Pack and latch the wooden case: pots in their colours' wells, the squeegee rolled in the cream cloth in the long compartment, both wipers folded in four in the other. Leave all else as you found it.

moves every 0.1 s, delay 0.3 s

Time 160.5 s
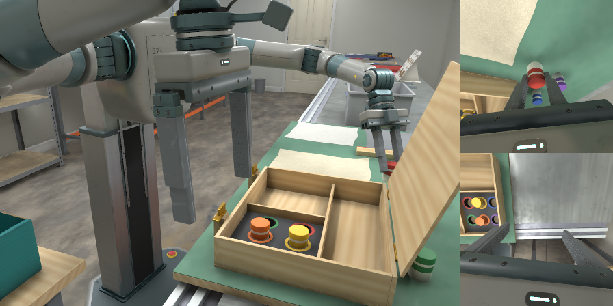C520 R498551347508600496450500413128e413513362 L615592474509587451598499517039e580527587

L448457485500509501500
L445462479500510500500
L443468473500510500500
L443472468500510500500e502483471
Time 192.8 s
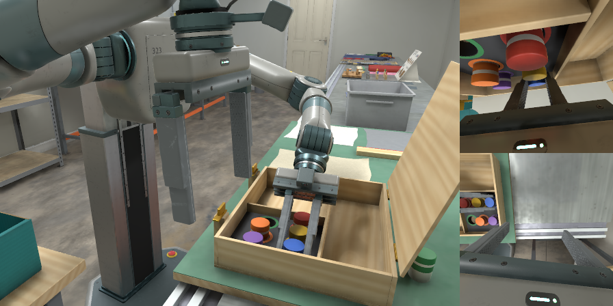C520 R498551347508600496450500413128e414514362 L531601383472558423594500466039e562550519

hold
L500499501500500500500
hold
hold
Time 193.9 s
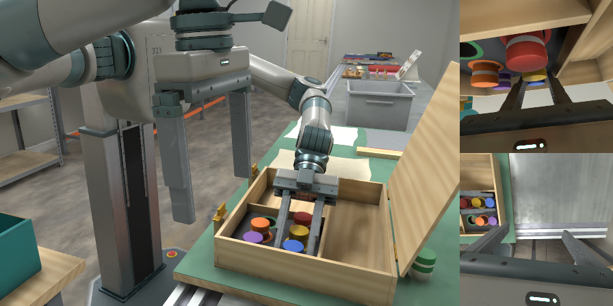C520 R498551347508600496450500413128e414514362 L531601383472558423594500466049e562551519

L500498502
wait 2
L500489504
L501479507
L505466515
L509458524
L514454536e525470531
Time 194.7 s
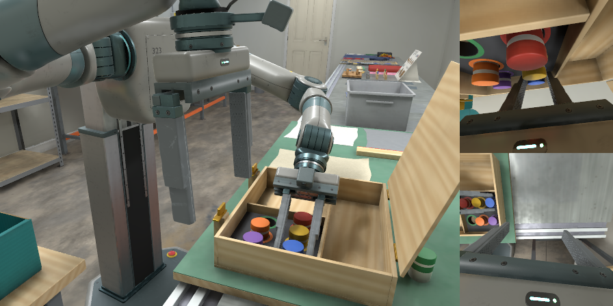C520 R498551347508600496450500413128e414514362 L531599384472558423594500466049e562549520

L519455545
L522457551498500502500
L524460555495500505500
L527463557493499507500
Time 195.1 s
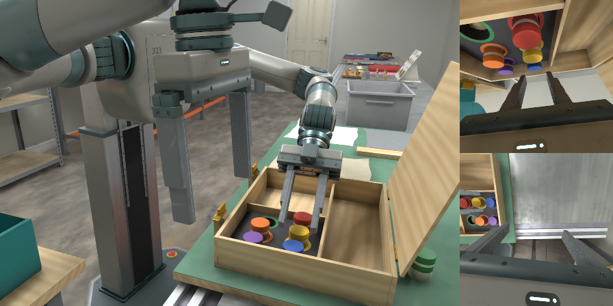C520 R498551347508600496450500413128e414514362 L535587393473557423594500466049e569541529

L529465558492499508497
L531468558492499508497
L532469557492499508500
L534471557491499509500
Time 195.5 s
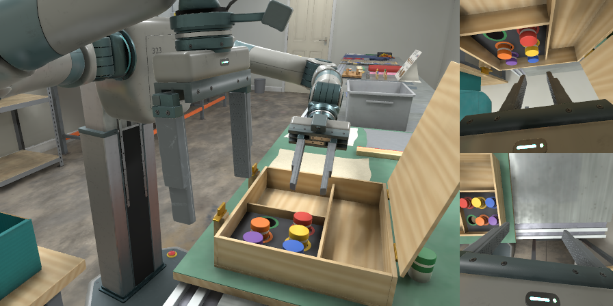C520 R498551347508600496450500413128e414514362 L543575410470551419594503467046e577539548

L536471556491499509500
L538472555491500508500
L540471554491500508500
L541472553492499508500
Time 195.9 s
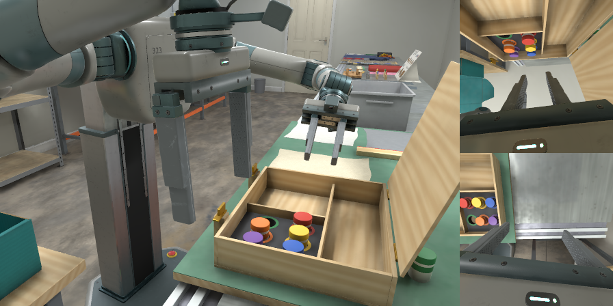C520 R497551347508600496450500413128e413514362 L553566427468541415594509468046e579543570

L543472552491499508500
L545472550491499508500
L547472548491499508500
L550472546491499508500e492509527
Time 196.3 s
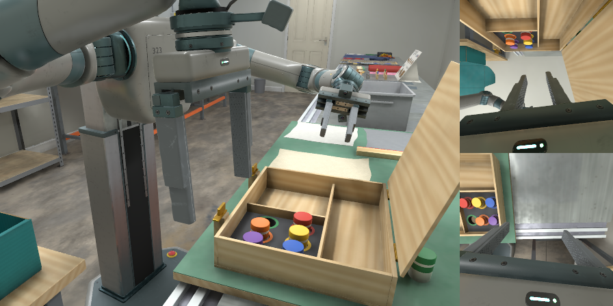C520 R498551347508600496450500413128e413514362 L566558443465531411594514468046e576549587

L552472543492499508500e493507521
L555471539491499508500e495506512
L557470535491499508500
L559470530491499509500
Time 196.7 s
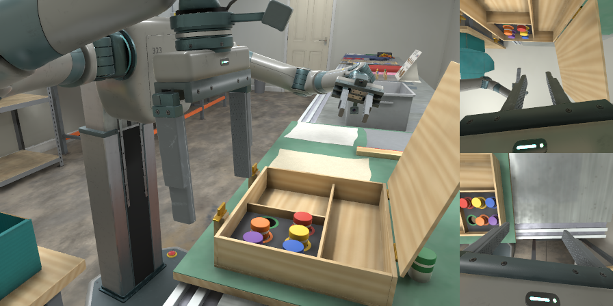C520 R498551347508600496450500413128e414514362 L581549457464520409593519468046e573552597

L561469523492498508500
L563469514492498508500
L563470503493498506500
L560473487495499504500
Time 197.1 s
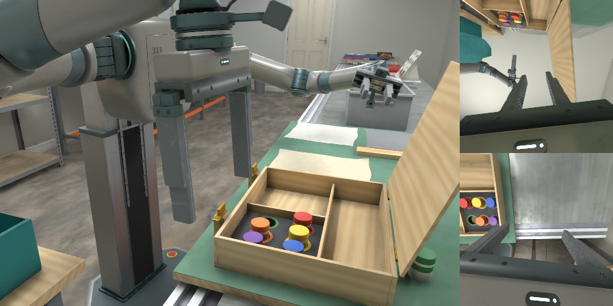C520 R498551347508600496450500413128e414514362 L599541467464508407591524467046e573553597

L554477472
L538482455
L520488444
L504493445
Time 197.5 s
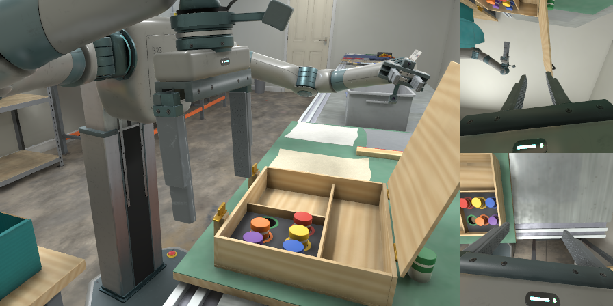C520 R498551347507600496450500413128e413514362 L618532466465500407590527466046e577548582

L494496453501499500500
L489498462
L488499468
L488499472
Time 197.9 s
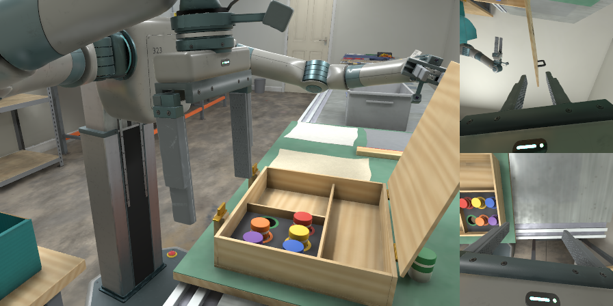C520 R498551347507600496450500413128e413514362 L623529450464500407590527466046e579542563

L489499475
L491499480
L493499485
hold
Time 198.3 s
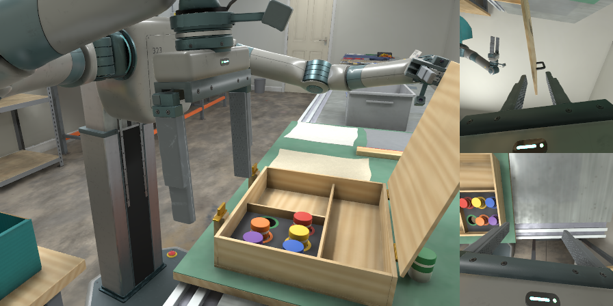C520 R498551347508600496450500413128e413514362 L620529440465500406590528466046e578542557

hold
L499499500
hold
hold
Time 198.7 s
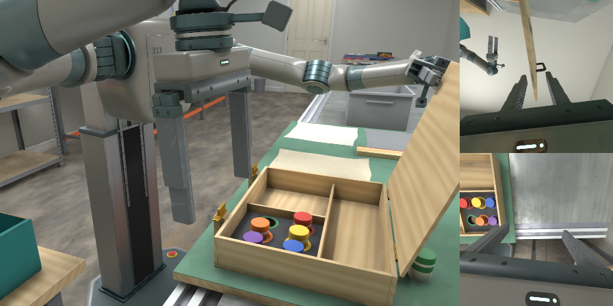C520 R497551347508600496450500413128e413514362 L619529436465500406590527466046e577542554

hold
Le501494498
Le502489502
Le504484503
Le504481504
Le504479503
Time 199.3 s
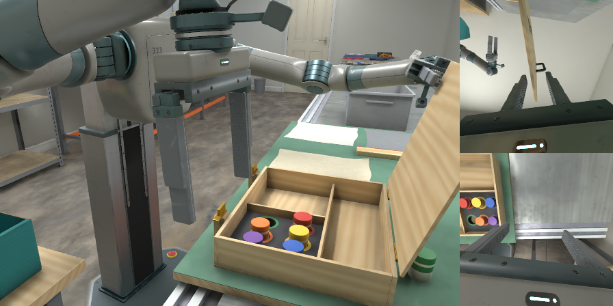C520 R498551347508600496450500413128e413514362 L619529436465500406590527466046e578540554

L499499502e504479502
Le503479502
Le503479499
Le502478499
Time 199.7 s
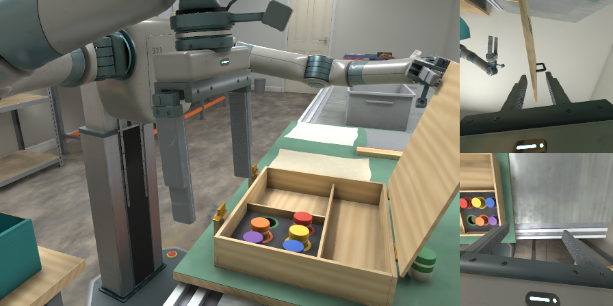C520 R498551347508600496450500413128e413514362 L618529436465500406590527466046e579535557

Le501480498
Le501481496
Le501480494
Le500481494
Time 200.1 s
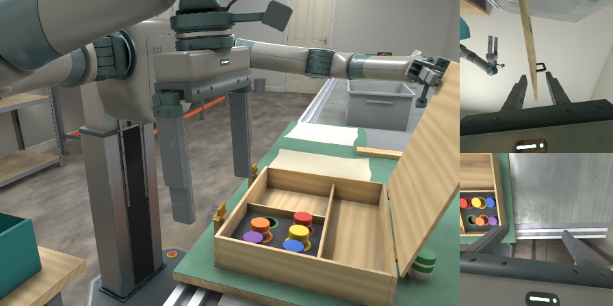C520 R498551347508600496450500413128e413514362 L618529435465500406590527466046e580528558

Le500479492
Le500481492
Re503500500 Le498480490
Le498481489
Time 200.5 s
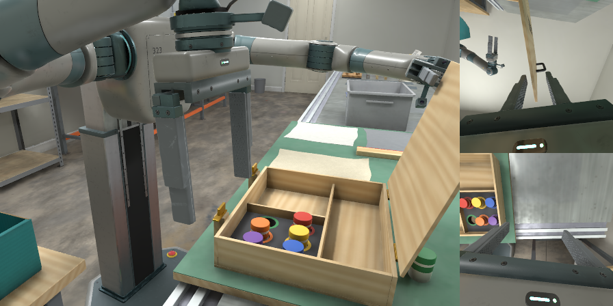C520 R497551347508600496450500413128e413514362 L618529436465500406590528466046e581522558

Le498483488
hold
hold
hold
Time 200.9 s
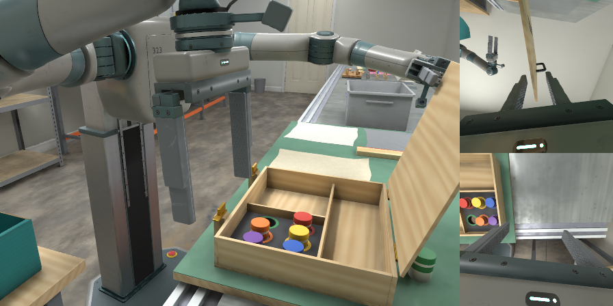C520 R498551347508600496450500413128e413514362 L618529436465500406590527466046e580515557

hold
hold
L495498503500500499497
L493497504499500499500
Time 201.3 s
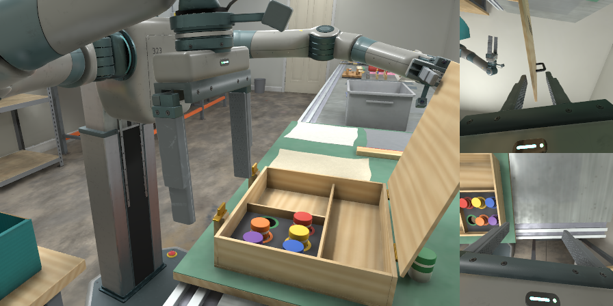C520 R498551347508600496450500413128e413514362 L619529436465500406590527466046e580513556

L493497505499500499497
L495498504
L497499503500500500497
L498499502
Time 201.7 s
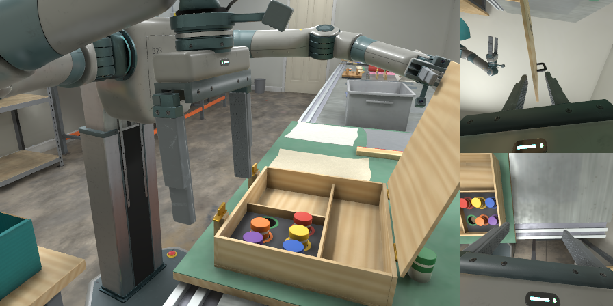C520 R498551347508600496450500413128e413514362 L617529436465500406590527466040e580512558

L499499502500500500497
hold
L499499502500500500497
hold
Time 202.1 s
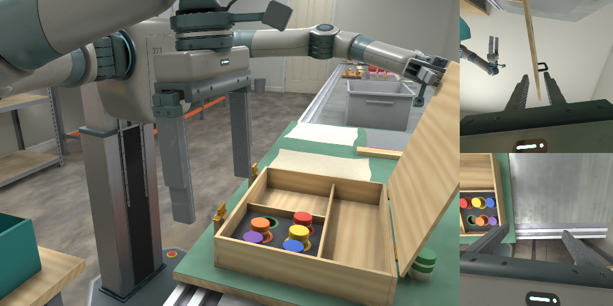C520 R498551347508600496450500413128e413514362 L617529436465500406590527466034e581512559

L499499502500500500497
hold
L499499502500500500497
hold
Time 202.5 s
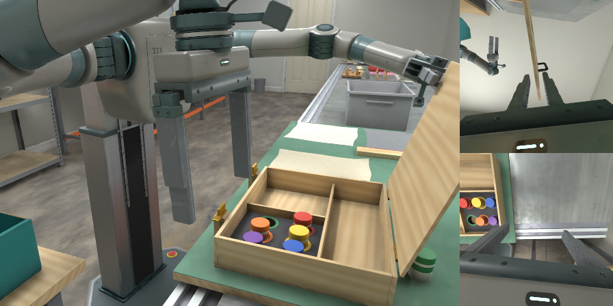C520 R498551347508600496450500413128e413514362 L617529436465500406590527466028e581512559

L499499501500500500497
hold
L499499501500500500497
hold
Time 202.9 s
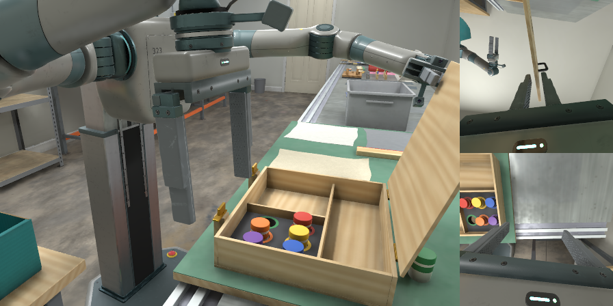C520 R498551347508600496450500413128e413514362 L617529436465500406590527466022e581512559

L499499502499500500497
Le499500493
hold
hold
